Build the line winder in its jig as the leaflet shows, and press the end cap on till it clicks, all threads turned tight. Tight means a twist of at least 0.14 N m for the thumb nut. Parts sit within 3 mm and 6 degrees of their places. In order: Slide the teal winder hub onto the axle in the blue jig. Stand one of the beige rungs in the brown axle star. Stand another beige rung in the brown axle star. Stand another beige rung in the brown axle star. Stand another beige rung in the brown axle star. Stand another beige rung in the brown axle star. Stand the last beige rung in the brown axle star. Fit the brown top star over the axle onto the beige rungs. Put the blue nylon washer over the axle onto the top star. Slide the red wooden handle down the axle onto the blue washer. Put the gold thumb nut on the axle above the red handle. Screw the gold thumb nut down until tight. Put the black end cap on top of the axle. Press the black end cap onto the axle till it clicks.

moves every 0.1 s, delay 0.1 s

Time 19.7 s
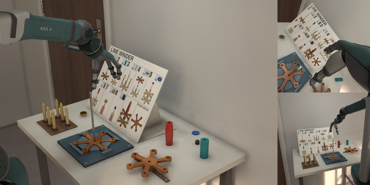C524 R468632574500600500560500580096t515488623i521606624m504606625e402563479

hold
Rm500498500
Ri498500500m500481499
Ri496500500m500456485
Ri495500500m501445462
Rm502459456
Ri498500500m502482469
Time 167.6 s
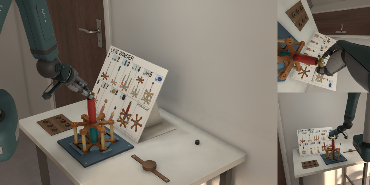C524 R452644573573563526466500594020t515522624i515570625m506544570e419522519

R500500499m500500502
Rm500500502
Rt501505500i500496500
R501500500500501501500
R501500500500501502500t500505500
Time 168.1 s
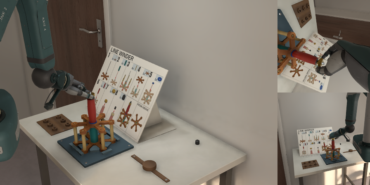C524 R452644573575559529464500593016t515525624i515568625m506543574e419522520

R500500500499502503500t500499500i500496500
R501499501498504507500t500503499i500498499
R504497503495513523500t501507498i501494498m500500498
R506495504493525538500t501512498i501491498m500500497
R507494504496535545500t501511498m500500497
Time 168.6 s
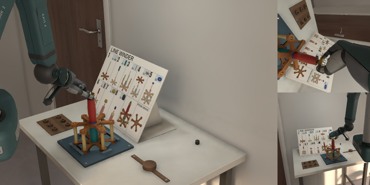C524 R453644573563576516477499597013t515526624i516566625m507543573e417517513

R507495504501541543500m500500497
R508497502507545539500t501509498m500500497
R507498499512548534500m500500497
R506499496518549531500m500500497
R505500495523548527500
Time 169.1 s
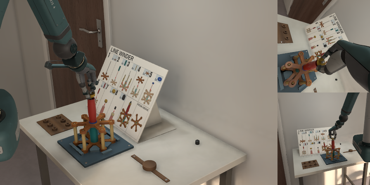C524 R453644574501600500551499586013t514527624i516566625m507543568e419515508

R504502493529546524500t502509498m500500497
R502504491535543521500
R500506491542538518500
R500506491544531514500t503509498m500501498
R500504493531518508500
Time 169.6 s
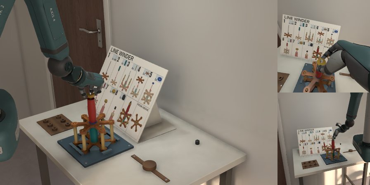C524 R454644573484576563597499526013t515527624i515566625m507543565e426523516

hold
R499500499503501501500
R500500499
R500500500500500500500
Rt501507498i501494498
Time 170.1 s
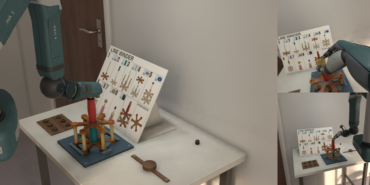C524 R454644572488561578599500516013t515527624i515566625m507544563e429527520

R500500500497499499500t500502500i500498500
R501499501492496498500t500499500i500501500
R501497504476487494500t500497500i500503500
R501495507462476489500t500497500i500504500
R500493508458465484500t500498500i500502500
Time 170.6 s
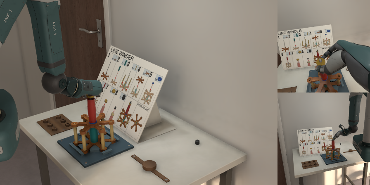C524 R454644573484577561596498528017t515524625i516568625m507544563e423519512

R499494508462459481500i500501500
R498497507468455477500m500499504
R496499505474452474500i500501500m500499507
R494500503480452471500m500499507
R493501501485452468500m500500506
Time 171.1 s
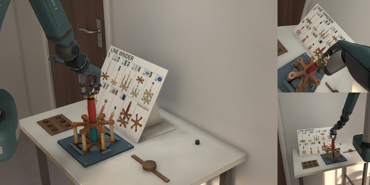C524 R454643574508600498542499591019t515523625i515570625m507543569e418515509

R492502500491454463500
R491504498496457460500m500500503
R492506496502462455500
R493507495507469454500
R495504496507482469500
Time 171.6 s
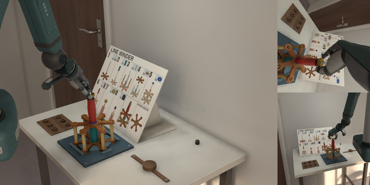C524 R453644573565574518475499597019t515523625i515571625m507543574e418520517

R498501498503493487500
hold
hold
hold
hold
